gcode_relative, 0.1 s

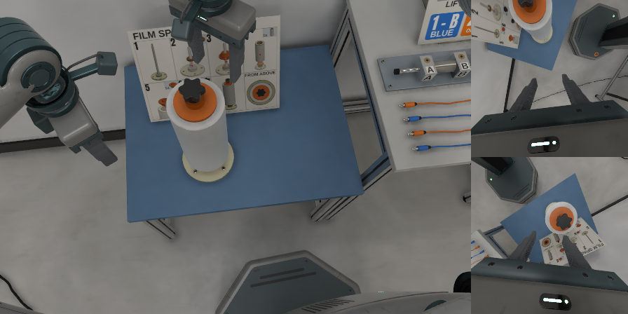R 575 132 502, 0 0 -100, 68 74 1, 70. L 473 367 477, 0 0 -100, -92 -39 0, 66. Camera 180 165 1096, 33 -5 -94, -19 -98 -1

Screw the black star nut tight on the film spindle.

T1 G91 G1 X0.0 Y0.5 Z-0.1 A0.0 B0.0 C0.0 S70.3
T2 G91 G1 X0.0 Y0.7 Z-0.2
